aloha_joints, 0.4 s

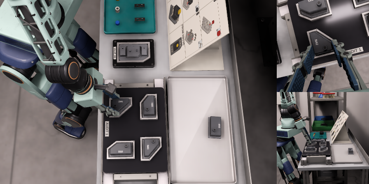R joints 63 12 19 136 39 28 -101, 359 -189 100, 37 14 -92, 36 -93 0, 45. Torso joints 374. Camera 571 -528 1229, -13 34 -93, 94 35 0
[1.108, 0.211, 0.335, 2.380, 0.689, 0.488, -1.755, 0.33, 0.374]

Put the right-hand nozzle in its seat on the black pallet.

[1.108, 0.211, 0.335, 2.381, 0.690, 0.487, -1.756, 0.41, 0.374]
